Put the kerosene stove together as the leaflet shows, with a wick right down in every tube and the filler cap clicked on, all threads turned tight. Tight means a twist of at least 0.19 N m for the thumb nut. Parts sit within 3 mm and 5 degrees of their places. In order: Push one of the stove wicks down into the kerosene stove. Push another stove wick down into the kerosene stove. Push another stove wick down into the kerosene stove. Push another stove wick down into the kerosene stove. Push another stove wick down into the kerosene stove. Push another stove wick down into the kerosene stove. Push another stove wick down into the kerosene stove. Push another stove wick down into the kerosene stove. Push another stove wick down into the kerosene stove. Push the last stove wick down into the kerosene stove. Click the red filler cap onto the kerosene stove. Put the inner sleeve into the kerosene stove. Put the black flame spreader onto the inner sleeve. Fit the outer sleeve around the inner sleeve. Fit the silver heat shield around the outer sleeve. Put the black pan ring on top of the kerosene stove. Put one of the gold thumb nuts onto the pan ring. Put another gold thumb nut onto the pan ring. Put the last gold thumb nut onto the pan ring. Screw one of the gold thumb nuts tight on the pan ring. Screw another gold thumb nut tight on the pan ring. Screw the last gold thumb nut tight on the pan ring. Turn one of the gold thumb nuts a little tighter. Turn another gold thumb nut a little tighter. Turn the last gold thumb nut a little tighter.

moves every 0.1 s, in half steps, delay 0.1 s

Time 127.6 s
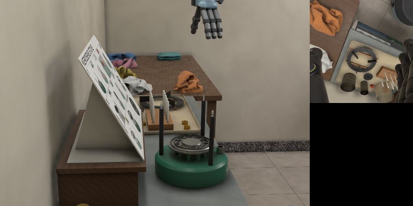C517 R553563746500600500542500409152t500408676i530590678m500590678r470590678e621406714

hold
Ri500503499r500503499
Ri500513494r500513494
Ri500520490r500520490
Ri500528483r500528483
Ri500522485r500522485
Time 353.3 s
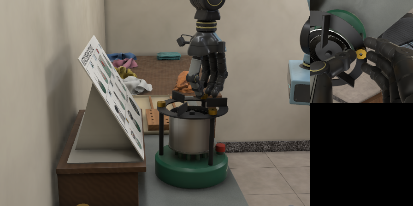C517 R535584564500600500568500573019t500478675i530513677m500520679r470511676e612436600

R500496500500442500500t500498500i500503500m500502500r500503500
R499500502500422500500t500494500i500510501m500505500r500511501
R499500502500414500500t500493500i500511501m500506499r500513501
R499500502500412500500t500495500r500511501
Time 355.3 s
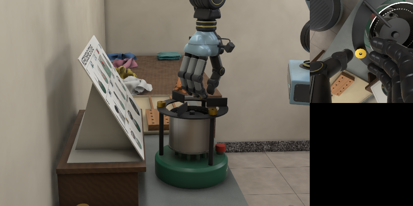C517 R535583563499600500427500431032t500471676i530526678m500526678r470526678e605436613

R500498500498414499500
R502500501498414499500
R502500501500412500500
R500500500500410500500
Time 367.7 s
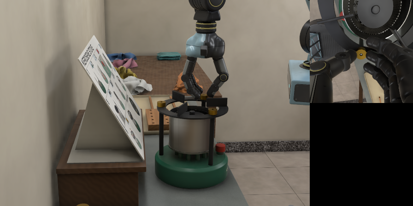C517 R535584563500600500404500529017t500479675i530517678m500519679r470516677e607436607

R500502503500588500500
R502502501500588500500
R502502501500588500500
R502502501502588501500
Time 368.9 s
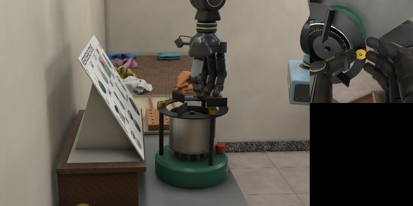C517 R535585564500600499563501578017t500478675i530517678m500519679r470516677e612436599

R500496500500510500500t500499500i500501500r500501500
R500492500500492500500m500501500
R502492501500464500500t500499500i500502500m500501500r500502500
R499498502500434500500t500497500i500504500m500504500r500505500
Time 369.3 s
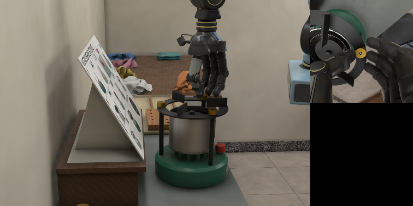C517 R535583563500600500566500575019t500477675i530518678m500520679r470517678e613436598

R499500502500416500500t500494500i500507500m500507499r500509500
R500500500500412500500t500495500
R500500500500412500500i500505500
R500500500500410500500m500501500
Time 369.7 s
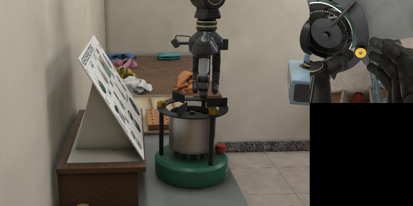C517 R535583564500600500511500599030t500473676i530524678m500526678r470525678e612436601

R497500500500410500500
R500500500500412500500
R500500500500412500500
R500500500498412499500
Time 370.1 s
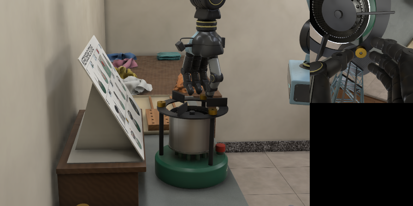C517 R535583564499600500447499585031t500472676i530526678m500526678r470526678e610436604

R499500502498412499500
R499500502500412500500
R500498500500412500500
R501500498500412500500
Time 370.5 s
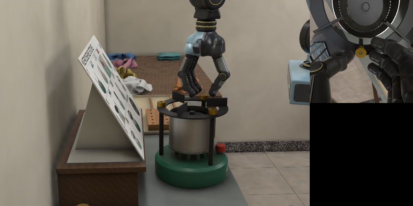C517 R535583564500600500406500534031t500472676i530526678m500526678r470526678e609436607

R500500500500412500500
R500500500501412498500
R500500500501410498500
R501500498498410499500
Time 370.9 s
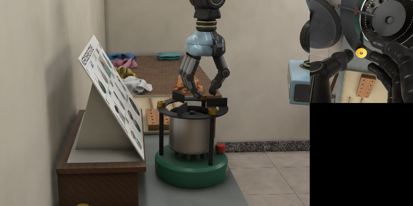C517 R535583563500600500405500469031t500472676i530526678m500526678r470526678e607436610

R501500498498412499500
R500500500500412500500
R500500500500412500500
R502498501500412500500
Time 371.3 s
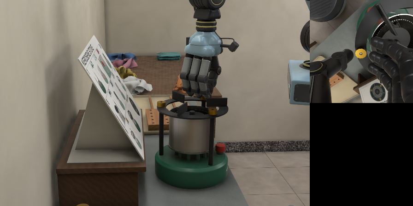C517 R535583563500600500445500417031t500472676i530526678m500526678r470526678e605436613

R502498501500412500500e495500509
R500500500500412500500
R501500498500412500500
R500500503500412500500
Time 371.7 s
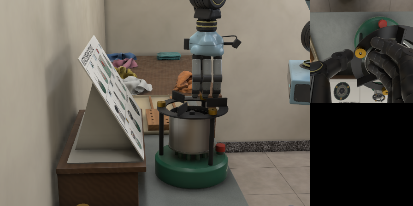C517 R535583563500600500508500400031t500472676i530526678m500526678r470526678e603437615

R502500501500412500500
R500500500500412500500
R500500500500410500500
R502500501500408500500
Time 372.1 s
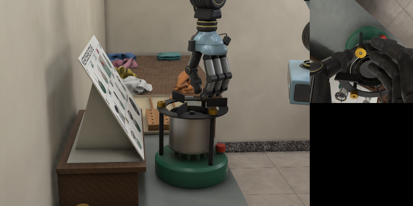C517 R535583563499600500567500426031t500472676i530526678m500526678r470526678e601437619

R502500501500408500500
R502502501500408500500
R499506502500408500500t500501500m500499500
R499508502501406498500t500504500i500496500m500495500r500496500
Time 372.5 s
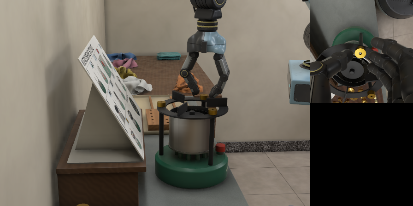C517 R536583563499600500599501486031t500472676i530526678m500526678r470526678e598438624

R500506500500408500500i500493500
R500504500498440499500t500504500i500496500m500495500
R502500501500478500500t500504500i500496500m500495500r500496500
R500500500500496500500t500504500i500496500m500495500r500496500
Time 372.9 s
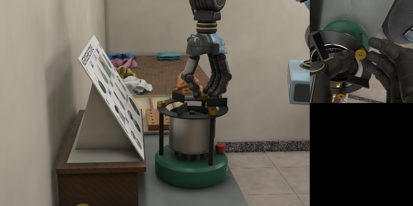C517 R535585564500600500592500539022t500476676i530521678m500520678r470522678e593441630

Rt500499500
Rt500501499i500501500m500499499r500501500
R500500500500506500500t500505499i500501500m500498499r500501500
R501500498500536500500t500508497i500499499m500496498r500499499
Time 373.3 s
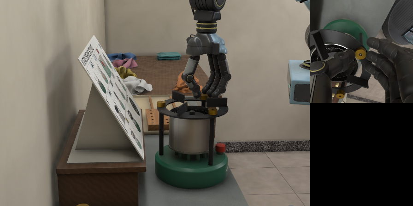C517 R535585564500600500592500539021t500476676i530519678m500519678r470520678e593441630

R501500498500570500500t500509497i500497499r500497499
R501500498500588500500m500495498
R500500500500592500500t500504499i500499500m500497499r500499500
R502502501500594500500t500502500i500501501r500501501
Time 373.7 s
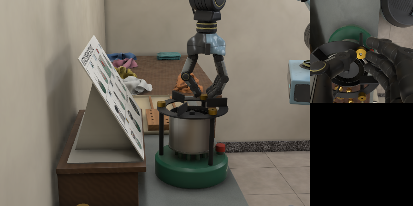C517 R535585563500600500599500489016t500479675i530517677m500519677r470518677e596439626

R503500500500594500500m500497500
R503500500500594500500i500501500
R500502500500592500500m500498500
R500502500501592498500t500504499i500499499m500497499r500499499
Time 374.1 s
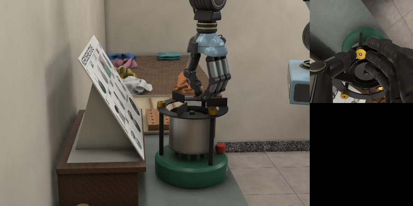C517 R535584563500600500569500427017t500478675i530518677m500518678r470519678e599438621

R500502500501592498500i500499500
R500502500500592500500r500499500
R502502501500590500500
R502502501500588500500
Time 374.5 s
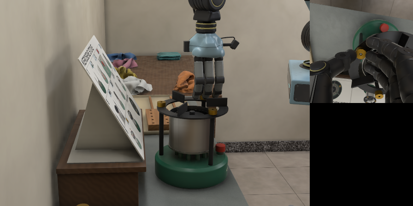C517 R535584563500600500507500400017t500479675i530517677m500519678r470518677e602437616

R501502498500588500500m500496499
R501502498500588500500
R500502500500588500500
R500502500500588500500
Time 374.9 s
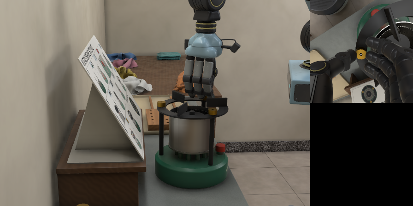C517 R535585563500600500444500417017t500479675i530517677m500519678r470518678e604437612

R500502500500588500500
R500502500500588500500
R500502500502588501500
R502502501502588501500
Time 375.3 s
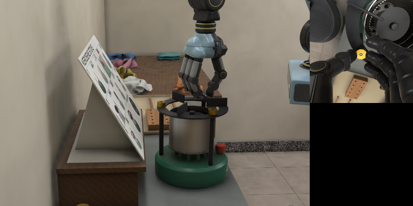C517 R535585563500600500405500468017t500479675i530517677m500519678r470518678e605436609

R502502501500588500500
R502502501499588502500
R500502500500588500500
R502502501500586500500
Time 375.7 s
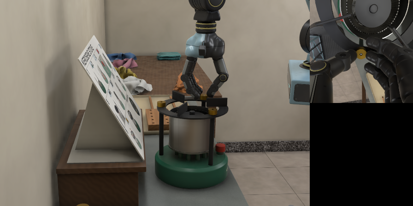C517 R535585563500600500406500533017t500479675i530517677m500519678r470518678e608436606

R502502501500588500500
R502500501502588501500
R502502501500588500500
R500502500500588500500
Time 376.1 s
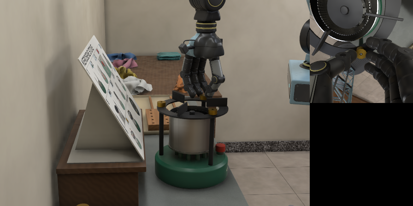C517 R535585563500600500445500584017t500479675i530517677m500519678r470518678e609436603

R502502501500588500500
R502502501502588501500
R502502501502588501500
R502502501500588500500
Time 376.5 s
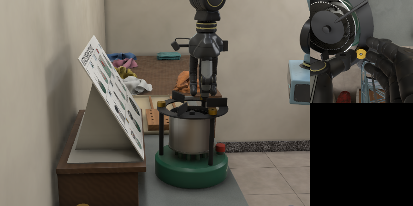C517 R535585564500600500508500600016t500479675i530517677m500519678r470518678e611436601

R502502501500588500500
R502502501500586500500
R502500501500566500500t500501500m500498500
R502498501500536500500t500501500m500501500
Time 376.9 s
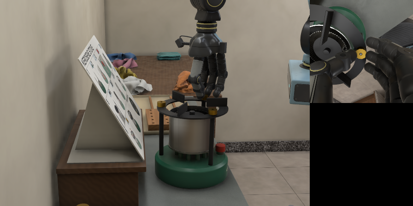C517 R535585564500600499566501575016t500479675i530517677m500519678r470518678e613436598

R502496501500510500500t500499500i500501500r500501500
R500492500501494498500m500502500
R500492500501464498500t500499500i500502500r500502500
R497496500500434500500t500498500i500504500m500503500r500504500
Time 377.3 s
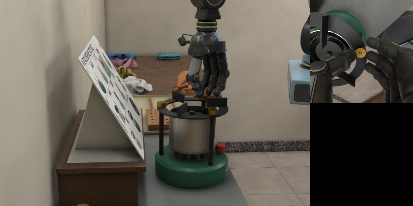C517 R535583563500600500569500572019t500478675i530518677m500520678r470519678e614436597

R499500502500416500500t500494500i500507500m500506500r500507500
R499500502500412500500
R500500500500412500500i500505501
R500500500500412500500
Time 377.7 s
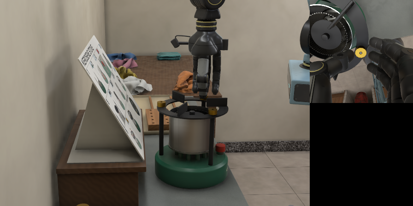C517 R535583564500600500515500599029t500473676i530524677m500525678r470525678e612436600

R500500500500412500500
R499500502498412499500
R500500500498412499500
R500500500500412500500
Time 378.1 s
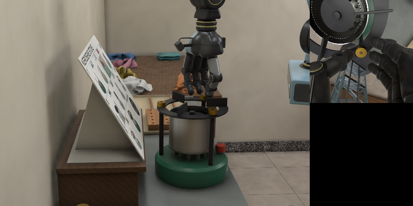C517 R535583564500600500451500587031t500472676i530526678m500526678r470526678e611436603

R500500500500412500500
R500500500500412500500
R500500500500412500500
R500500500498412499500e495502506
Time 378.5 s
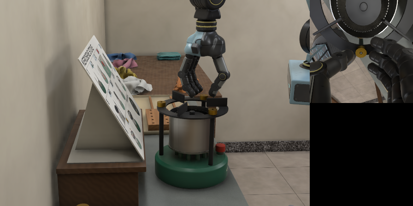C517 R535583564499600500408499538031t500472676i530526678m500526678r470526678e609436606

R500500500498412499500
R500500500500412500500
R500500500500412500500
R501500498500412500500
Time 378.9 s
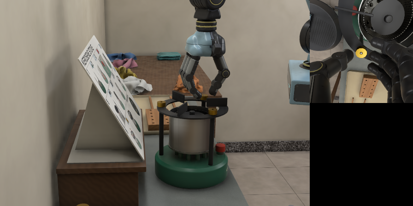C517 R535583563500600500406500466031t500472676i530526678m500526678r470526678e607436608

R500500500500412500500
R500500500500412500500
R500500500500412500500
R500500500500412500500
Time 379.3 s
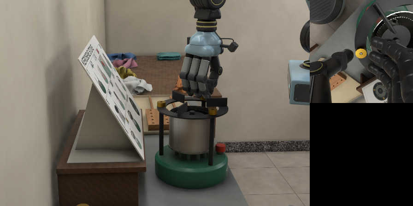C517 R535583563500600500440499420031t500472676i530526678m500526678r470526678e606436611

R502498501501412498500
R502498501501412498500
R500500500500412500500
R501500498500414500500
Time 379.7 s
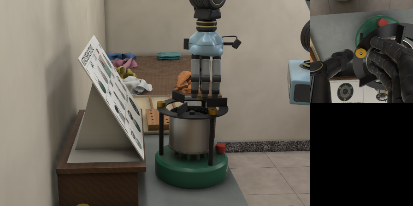C517 R535583563500600500502500400031t500472676i530526678m500526678r470526678e604437614

R502500501500414500500
R502500501498412499500
R502500501498410499500
R500500500500410500500
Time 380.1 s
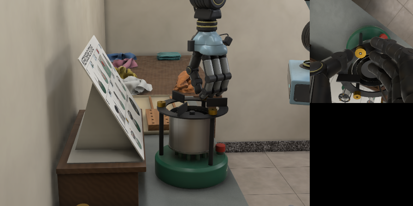C517 R535583563500600500563500422031t500472676i530526678m500526678r470526678e602437618

R500500500500410500500
R500502500500408500500
R500506503500408500500t500501501i500498500m500498500
R500508503500408500500t500504501i500495500m500495500r500496501
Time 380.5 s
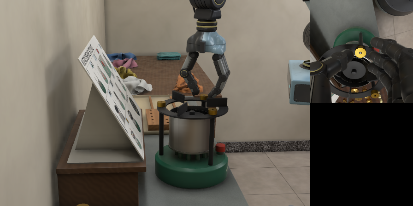C517 R536584563500600500598500479031t500472676i530526678m500526678r470526678e599438622

R499506502500410500500t500505500i500495500m500495500
R500504500500440500500t500506500i500495500m500494500r500496500
R500502500500476500500t500506500i500495500m500495500r500494500
Rt500502499i500499499m500499499r500498499
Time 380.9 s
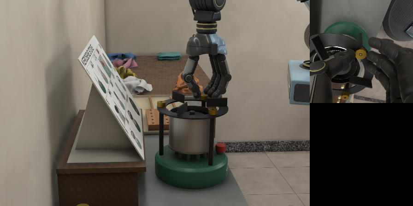C517 R535585563500600500595500532021t500476676i530520678m500520678r470522678e595440627

Rt500505498i500499499m500499499r500498499
R502500501500504500500t500507497i500498499m500497498r500498499
R500500500500532500500t500508497m500496499r500497499
R501500498500566500500t500508497i500497499m500495499r500497499
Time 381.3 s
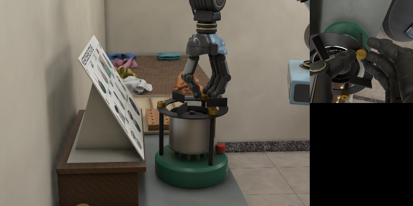C517 R535585563500600500596500529019t500478676i530518677m500520678r470519677e595440627

R501500498500586500500t500506498m500496499
R503500500500592500500t500503499i500501500m500497499r500501500
R503500500500594500500i500501501
R503500500500592500500
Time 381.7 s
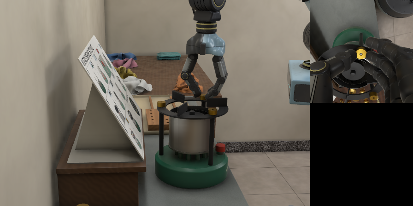C517 R535585563500600500594500467017t500479675i530517677m500519678r470517677e598439623

R500502500500592500500
R500502500500592500500m500498500
R501500498500592500500
R501500498500592500500
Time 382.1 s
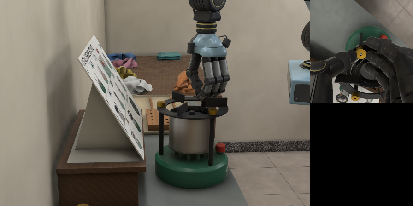C517 R535585563500600500552500415017t500479675i530517678m500519678r470518677e601438618

R501502498500592500500
R500502500500592500500
R500502500500592500500
R500502500500592500500
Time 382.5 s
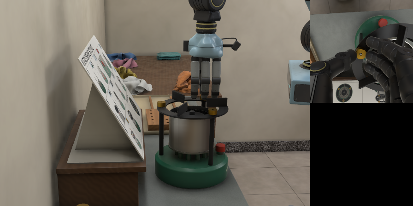C517 R535585563500600500486500401017t500479675i530517678m500519678r470518677e603437614

R500502500500590500500
R500500500500588500500
R501500498500588500500
R500502500500588500500
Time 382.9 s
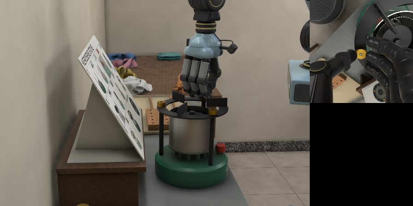C517 R535585563500600500428500431017t500479675i530517678m500519678r470518677e605437610

R500502500500588500500m500497499
R500502500500588500500t500502500
R500502500502586501500
R500502500502586501500
